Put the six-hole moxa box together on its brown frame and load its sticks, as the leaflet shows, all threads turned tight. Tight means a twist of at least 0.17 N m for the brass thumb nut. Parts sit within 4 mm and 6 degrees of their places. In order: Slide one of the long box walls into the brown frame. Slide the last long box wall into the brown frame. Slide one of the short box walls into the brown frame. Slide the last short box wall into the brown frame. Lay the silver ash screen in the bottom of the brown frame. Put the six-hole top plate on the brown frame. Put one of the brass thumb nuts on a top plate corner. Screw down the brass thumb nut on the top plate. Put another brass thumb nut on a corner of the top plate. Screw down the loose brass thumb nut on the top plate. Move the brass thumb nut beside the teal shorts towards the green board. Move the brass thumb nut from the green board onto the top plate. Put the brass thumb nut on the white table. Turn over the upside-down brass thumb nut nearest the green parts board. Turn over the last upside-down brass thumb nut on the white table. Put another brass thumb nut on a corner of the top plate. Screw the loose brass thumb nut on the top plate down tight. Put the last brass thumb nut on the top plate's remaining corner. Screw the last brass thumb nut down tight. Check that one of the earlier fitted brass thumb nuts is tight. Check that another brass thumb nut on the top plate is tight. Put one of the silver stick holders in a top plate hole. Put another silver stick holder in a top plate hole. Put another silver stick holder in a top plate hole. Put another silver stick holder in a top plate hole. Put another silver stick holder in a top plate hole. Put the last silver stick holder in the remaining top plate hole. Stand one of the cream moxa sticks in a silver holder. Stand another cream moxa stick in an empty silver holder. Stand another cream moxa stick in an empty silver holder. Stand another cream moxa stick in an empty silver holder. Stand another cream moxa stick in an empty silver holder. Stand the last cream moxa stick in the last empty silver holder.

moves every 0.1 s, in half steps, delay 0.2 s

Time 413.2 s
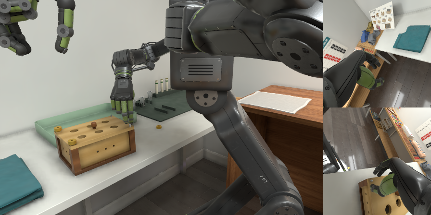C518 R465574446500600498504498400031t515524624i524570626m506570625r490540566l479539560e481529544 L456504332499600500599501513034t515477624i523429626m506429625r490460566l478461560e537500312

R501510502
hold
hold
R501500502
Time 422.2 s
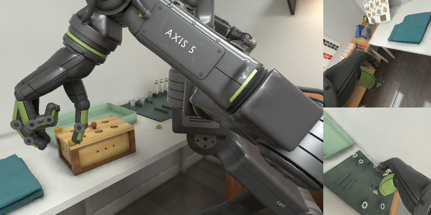C518 R512531566498600500416498555033t515523625i524570626m506570626r490540566l478539559e596523544 L456540332499600500599501513034t515477624i523429626m506429625r490460566l478461560e538535312

R498532501e498540501 L498532501e497542499
R498524501e498532501 L498522501e495534498
R498512501e500518500 L498512501e497518499
hold
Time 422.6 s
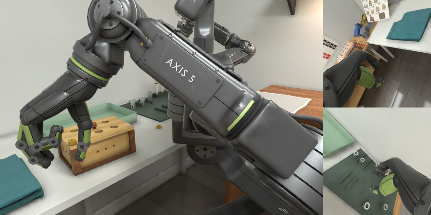C518 R512538566498600500416498555033t515523625i524570626m506570626r490540566l478539559e596531544 L456547332499600500599501513034t515477624i523429626m506429625r490460566l478461560e537544312

hold
hold
hold
L502520504500510500500t500503500i500497500m500497500
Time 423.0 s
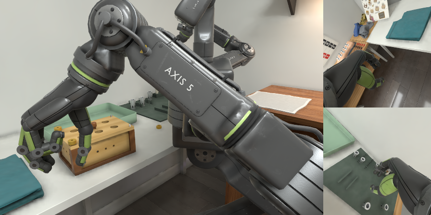C518 R512540566498600500416498555033t515523625i524570626m506570626r490540566l478539559e596533544 L456549332499600500599501513034t515477624i523429626m506429625r490460566l478461560e536546311

L503542505500520500500
L507558505500528500500
L511568508500534500500
L512574510498536501500
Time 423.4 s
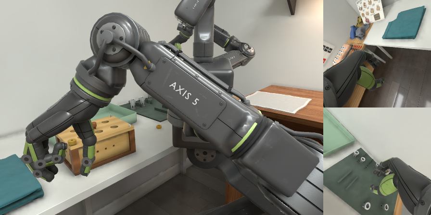C518 R512540566498600500416498555033t515523625i524570626m506570626r490540566l478539559e596533544 L457557333499600500600501499039t515480624i523426626m506426625r490460566l478461560e542550313

L509576509497536499500e532546520
L509576509499536498500
L511576508500536500500
L511574508500536500500
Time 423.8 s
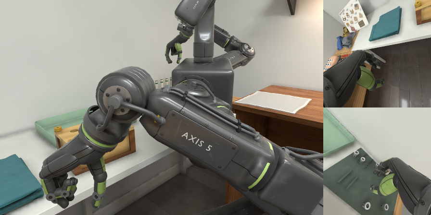C518 R512540567498600500416498555033t515523625i524570626m506570626r490540566l478539559e596533544 L460572335499600499597501475039t515480624i523426626m506426625r490460566l478461560e547557317

L512574510499536498500e515530517
L511576508499536498500e510530515
L511576508500536500500e510528515
L511576508500536500500
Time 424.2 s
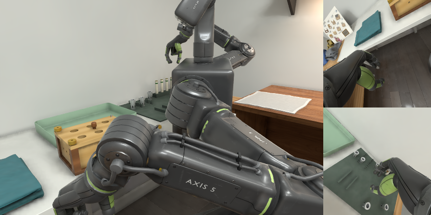C518 R512540567498600500416498555033t515523625i524570626m506570626r490540566l478539559e596533544 L462589337499600499586500450039t515480624i523426626m506426625r490460566l478461560e551564320

L512576510497538499500
L512574512497536499500
L512576514499536498500e499486494
L514576515500536500500e492458484
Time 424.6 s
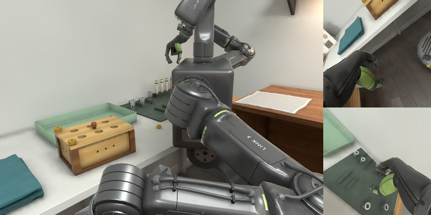C518 R512540566498600500416498555033t515523625i524570626m506570626r490540566l478539559e596533544 L465608339499600498566499425039t515480624i523426626m506426625r490460566l478461560e552569322

L517578516500536500500e485450478
L519582520499536498500e477472480
L518582522499536498500e472500485
L519582526500538500500e472516489
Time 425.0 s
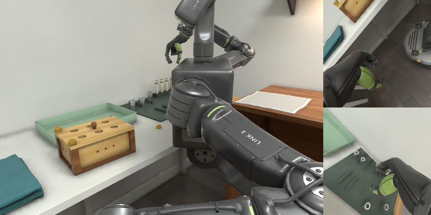C518 R512540567498600500416498555033t515523625i524570626m506570626r490540566l478539559e596533544 L469623342500600498547498412039t515480624i523426626m506426625r490460566l478461560e550561319

L523582529500538500500e471518490
L525584532499536498500e466520490
L524580535499534498500e456508484
L518556527500524500500e417448463
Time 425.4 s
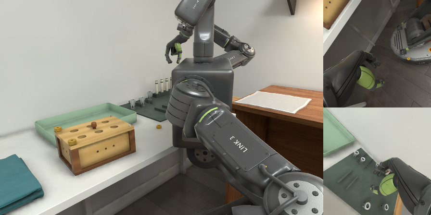C518 R512540566498600500416498555033t515523625i524570626m506570626r490540566l478539559e596533544 L473642348500600498520498402039t515480624i523426626m506426625r490460566l478461560e543563316

L513536518500516500500e388414457
L511532517502512499500e390430471
L511530517502510499500e403460488
L510530515500512500500e414476498
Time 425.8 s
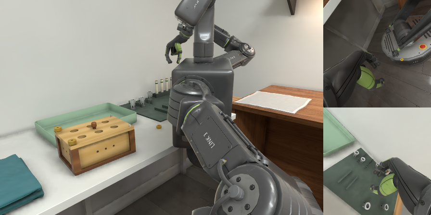C518 R512540566498600500416498555033t515523625i524570626m506570626r490540566l478539559e596533544 L477654354500600497502497400039t515480624i523426626m506426625r490460566l478461560e525555309

L515542522500518500500e392492506
L523566533500526500500e355514522
L528582540499532498500e358544538
L529584541499532498500e398566541
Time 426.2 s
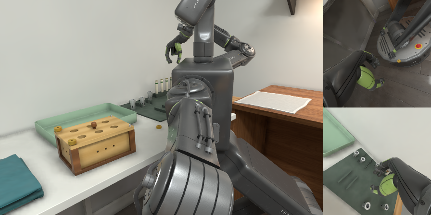C518 R512540566498600500416498555033t515523625i524570626m506570626r490540566l478539559e596533544 L481664358500600497491497400039t515480624i523426626m506426625r490460566l478461560e502549308

L533582544500532500500e435578541
L535582543500534500500e455586544
L533582544501532497500e467590547
L529580541501528497500e481586547
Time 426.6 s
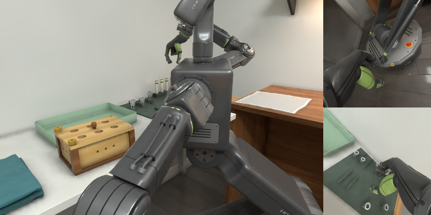C518 R512540566498600500416498555033t515523625i524570626m506570626r490540566l478539559e596533544 L487683367500600496466497406039t515480624i523426626m506426625r490460566l478461560e477563317

L525574532500524500500e496576542
L519566526500516500500e507568537
L518562522500510500500e512562534
L512558516500508500500
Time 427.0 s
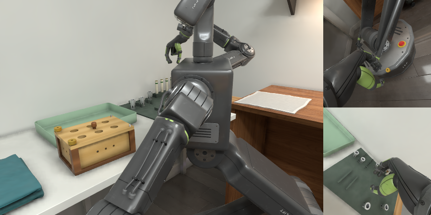C518 R512540567498600500416498555033t515523625i524570626m506570626r490540566l478539559e596533544 L494700376500600497448497415039t515480624i523426626m506426625r490460566l478461560e473582327

L511552513
L508550512
L507546510
L507544510
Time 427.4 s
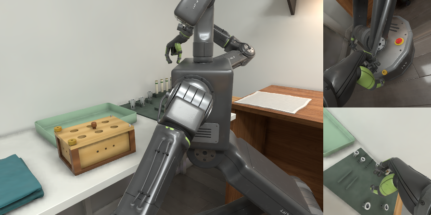C518 R512540567498600500416498555033t515523625i524570626m506570626r490540566l478539559e596533544 L497713380500600497444498417039t515480624i523426626m506426625r490460566l478461560e476594334

L507536505
L504518503
hold
hold
